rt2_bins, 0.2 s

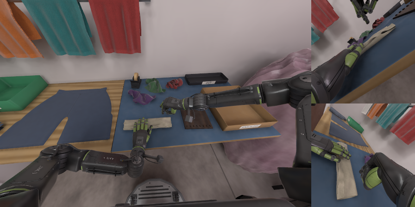R 488 -71 861, 17 33 -93, 44 82 37, 0, tips 21 44 81, 18 47 124, 6 44 74, -10 40 66, -22 39 60. L 401 46 746, 49 -2 -87, -87 5 -50, 30, tips 55 -104 74, 27 -143 97, 4 -153 102, -18 -145 98, -40 -123 85. Base. Head -3 46. Camera 103 -5 1344, 69 -3 -72, -5 -100 0

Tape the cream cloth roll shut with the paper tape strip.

0 128 128 128 128 128 128 255 128 128 128 128 128 128 128 128 128 128 128 128 128 128 128 128 128 128 128 128 128 177 128 128 128 128 128 128 128 128 128 128 128 128 128 128 128 128 128 128 128 128
